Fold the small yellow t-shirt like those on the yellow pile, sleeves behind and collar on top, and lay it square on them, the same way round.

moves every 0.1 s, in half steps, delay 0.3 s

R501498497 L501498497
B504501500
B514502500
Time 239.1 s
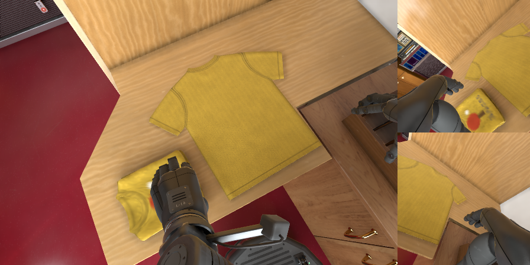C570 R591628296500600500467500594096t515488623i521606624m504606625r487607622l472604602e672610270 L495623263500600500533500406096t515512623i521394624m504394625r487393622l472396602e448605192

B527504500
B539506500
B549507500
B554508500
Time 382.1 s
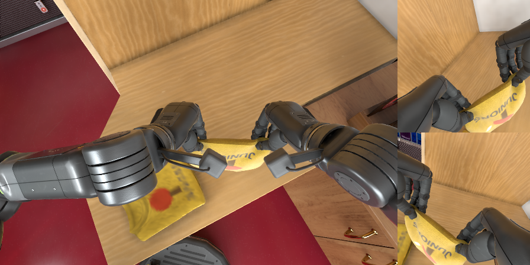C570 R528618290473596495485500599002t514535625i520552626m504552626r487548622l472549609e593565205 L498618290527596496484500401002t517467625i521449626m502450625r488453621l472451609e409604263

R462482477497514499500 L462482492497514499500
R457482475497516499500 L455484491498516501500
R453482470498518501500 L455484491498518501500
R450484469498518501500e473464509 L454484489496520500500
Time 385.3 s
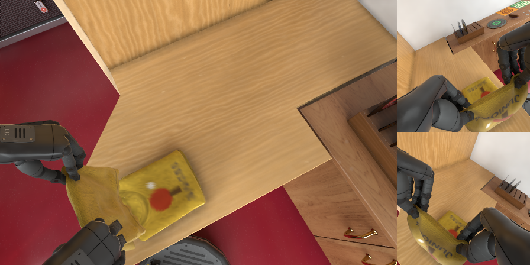C570 R455613246476596515574508567002t513536625i520552626m504552626r487548622l472549609e523541225 L440613271505596472410493458001t518466625i521449626m503451625r488453621l472451609e362605238

R487506490501504502500 L489506489
R492504492501504502500 L493504494500504500500
L498502496
hold
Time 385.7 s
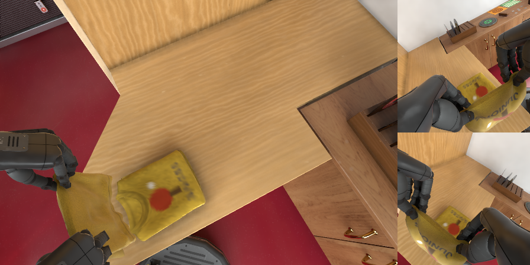C570 R450615243477596516577509563002t513536625i520552626m504552626r487548622l472549609e516544226 L435615269502596471407491464001t518466625i521449626m503451625r488453621l472451609e359605235

hold
hold
hold
hold
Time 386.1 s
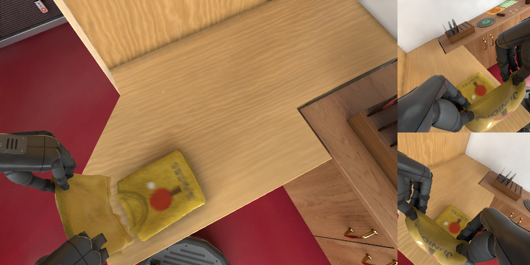C570 R449616242476596516578509562002t513536625i520552626m504553626r487548622l472549609e514544226 L434616268502596471407492465001t519466625i521449626m503451625r488453621l472451609e358605234

hold
R506498498 L504498498
hold
hold
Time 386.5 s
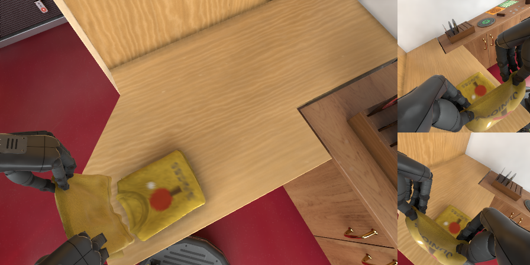C570 R449616242476596516578509562002t513536625i520552626m504553626r487548622l472549609e514544226 L434616268502596471407492465001t519466625i521449626m503451625r488453621l472451609e358605233

hold
hold
hold
hold
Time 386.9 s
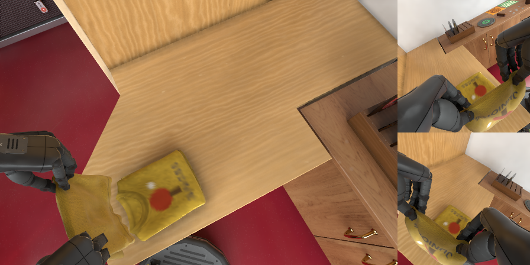C570 R449616242476596516578509562002t513536625i520552626m504553626r487548622l472549609e515544226 L435616268502596471407492465001t519466625i521449626m503451625r488453621l472451609e358605234

hold
hold
hold
R501502497 L501500497
R500504496 L498504496
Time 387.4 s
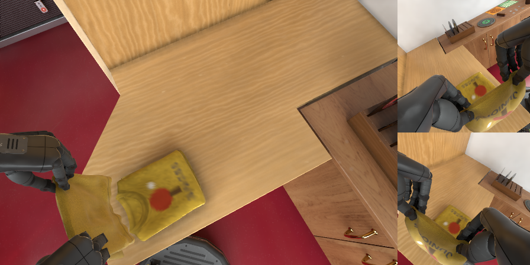C570 R449616242476596516578509562002t513536625i520552626m504553626r487548622l472549609e515544226 L435616268502596471407492465001t519466625i521449626m503451625r488453621l472451609e358605234

R498510494 L498508494
R494514492 L494514492499500503500
R492522490498500501500 L494520492
R494526492e488526514 L494526492499500503500
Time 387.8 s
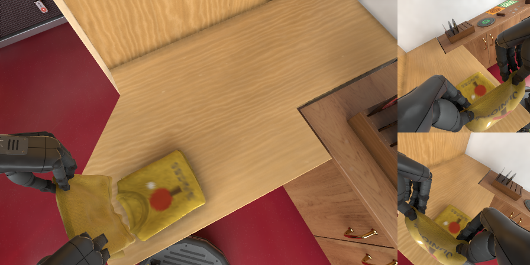C570 R449616242476596516578509562002t513536625i520552626m504553626r487548622l472549609e514545226 L434617268502596471407492465001t519466625i521449626m503451625r488453621l472451609e357605233

R498530494499500503500e494540522 L498528494499500503500
R501532497499500503500e499540522 L499532498500500504500
R504532498499500503500e500542522 L503532501
R506528500497500503500e505546522 L507528501499500503500
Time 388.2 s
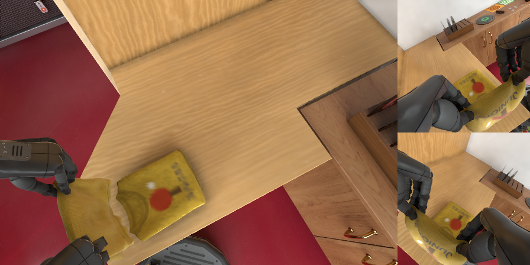C570 R447621241476596516578510562002t513536625i520552626m504552626r487548622l472549609e512547227 L433621266501596471407490465001t519466625i521449626m503451625r488453621l472451609e356605231

R512522503497500503500e516544523 L513520505498500505500e509506511
R519516509496500506500e526538521 L522514510499500507500e518506523
R529510516496500506500e536534519 L530508515499500507500
R533510516496500506500e542530517 L535508516499500507500
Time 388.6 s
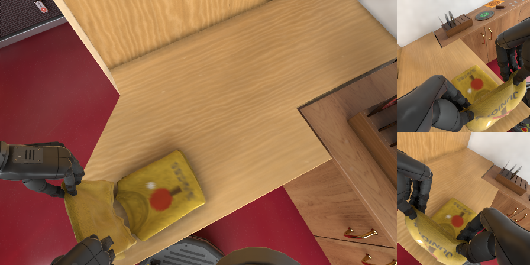C570 R448628241474595514578512562002t513536625i520552626m504552626r487548622l472549609e513556232 L433628267499595470407488465001t518466625i521449626m503451625r488453621l472451609e355607229

R534510518495500504500e542522513 L533508516498500505500
R532510515495500504500e542528513 L530512515496500506500
R530512514496500506500e540540513 L528512514499500507500
R527512513496500506500e540538512 L527512513499500507500
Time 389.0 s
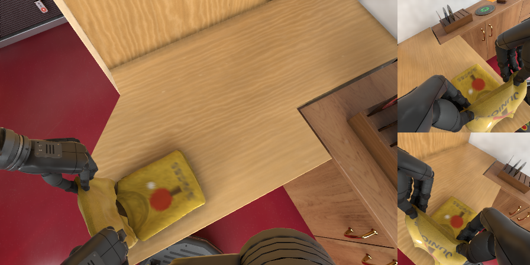C570 R453630244470595511577517561002t513536625i520552626m504552626r487548622l472549609e520563236 L438630270494595469408483465001t518466625i521449626m503451625r488453621l472451609e360609235

R527514513496500506500 L527512513499500507500
R527514513496500506500 L527514513499500507500
R527516513496502506500e539530505 L527516513499500507500
R526516511496502506500e536532504 L524516511497500508500
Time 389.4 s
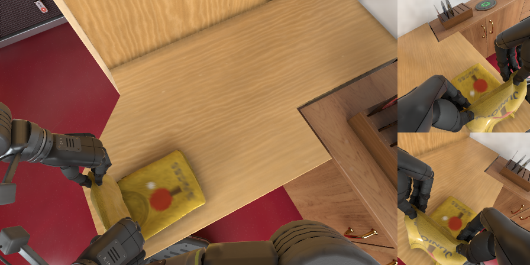C570 R458633247467594508576522561002t513536625i520552626m504552626r487548622l472549609e529569238 L444633273490594467409478466001t518466625i521449626m503451625r488453621l472451609e366611241

R523514508495500504500 L523514508
R518512507497500503500 L518510506498500505500
R512508503497500503500 L512508503500500504500
R507506501 L509504501
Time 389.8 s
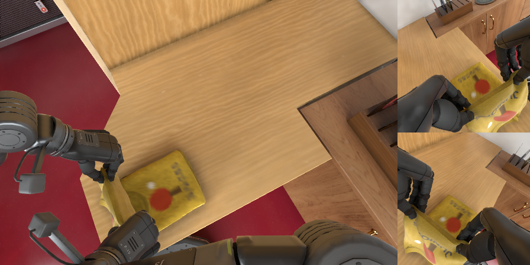C570 R463636250463593506576527560002t513536625i520552626m504552626r487548622l472549609e537575239 L448636275485593465410473466001t518466625i521449626m503451625r488453621l472451609e372612245

L504502500
R504498498
hold
hold
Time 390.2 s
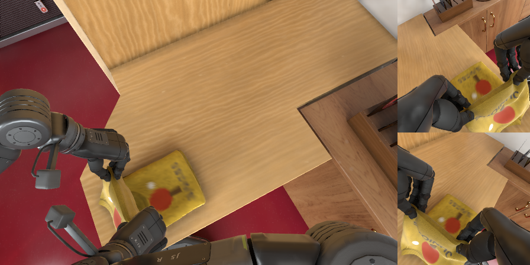C570 R465638251461592504575529559002t513536625i520552626m504552626r487548622l472549609e541577239 L450638276483592465410471466001t518466625i521449626m503451625r488453621l472451609e376613247

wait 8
R504500500 L504498500499500503500
R510500502499500503500 L509498501
R518502506497500503500 L517502504499500503500
R523504508498500505500 L523504508498500505500
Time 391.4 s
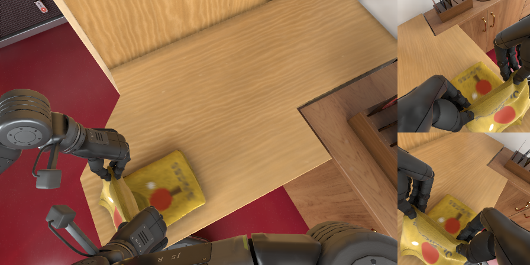C570 R465638251461592504575529559002t513536625i520552626m504552626r487548622l472549609e541577239 L450638277483592465410471466001t518466625i521449626m503451625r488453621l472451609e376613247

R526508511498500505500 L529508512498500505500
R531512513496500506500 L534510514499500507500
R534514514494500507500 L534514514497500508500
R535516516494500507500 L534514514497500508500
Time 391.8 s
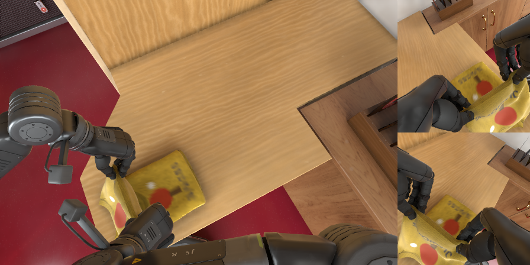C570 R468639252459591503574531559002t513536625i520552626m504552626r487548622l472549609e545578238 L453639278481591463411468467001t518466625i521449626m503451625r488453621l472451609e379613249

R532518515496500506500 L532516515497500508500
R530520515496500506500 L532518515499500507500
R530522514495500509500 L530522514497500508500
R532522515495500509500 L530524514498500510500
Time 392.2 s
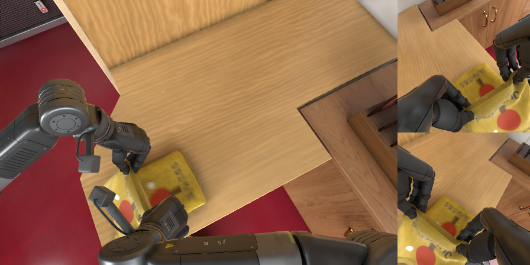C570 R474643256455589500573537558002t513536625i520552626m504552626r487548622l472549609e553581236 L460642281477589461413463468001t518466625i521449626m503451625r488453621l472451609e387614253

R530524514494500507500 L530526514498500510500
R530526514494500507500 L530526514499502509500
R527528513494500507500 L527526513499502507500
R527528513495500509500 L526526511497500508500
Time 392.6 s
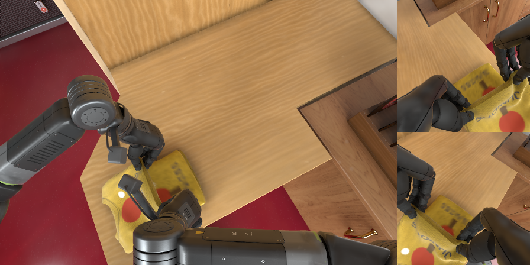C570 R480647259451587497571542557001t513536625i520552626m504552626r487548622l472549609e561585234 L465647284471587459415457468001t518466625i521449626m503451625r488453621l472451609e395614256

R524528511494500507500e527516487 L524528510498500510500
R524530511494500507500 L524530510498500510500
R522530510494500507500 L522532510498500510500
R522530510495500509500 L523530512497500508500
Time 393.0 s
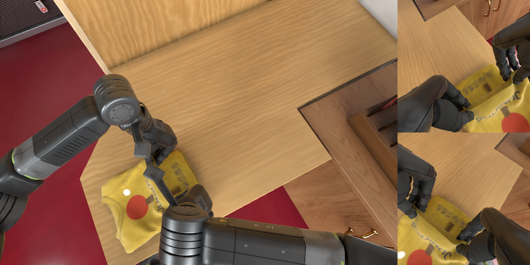C570 R485653262446584493568548555001t513536625i520552626m504552626r487548622l472549609e568590231 L470653287466584458418452470001t518466625i521449626m503451625r488453621l472451609e403615259

R522530510495502509500 L522530510497500508500
R522530510494502507500 L520528511499500509500
R516526508494500507500 L516526508499500509500
R514522507 L514520507499500507500
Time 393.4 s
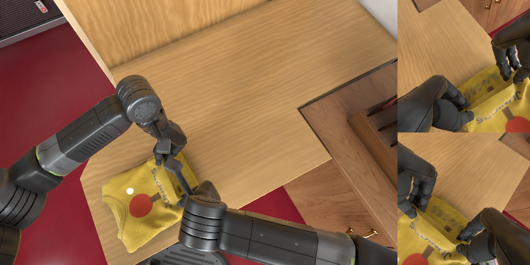C570 R489659264442581490566554553001t513536625i520552626m504552626r487548622l472549609e572594228 L475659290461581456421446471001t518466625i521449626m503451625r488453621l472451609e411616260

R509514505497500503500 L510514504
R506508504 L505508502499500503500
R503502501499500503500 L502504499
hold
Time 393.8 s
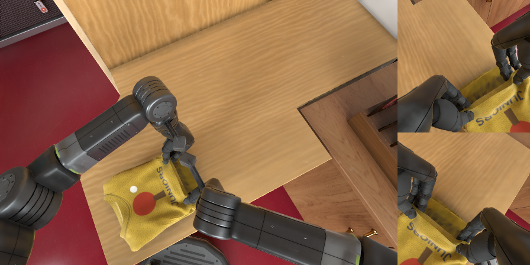C570 R492665266439578487564558551001t513536625i520552626m504552626r487548622l472549609e575598226 L478664291457578455424442472001t518466625i521449626m503451625r488453621l472451609e418616260

R499498498
hold
hold
hold
